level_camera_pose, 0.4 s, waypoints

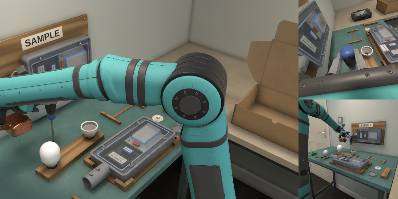R -281 567 842, 57 45 69, 77 0 -63, 32. Camera 751, 3 55 83, 100 -5 0
R430642461557545569577500437032

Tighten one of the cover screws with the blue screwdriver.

R430643460557544569577500437023
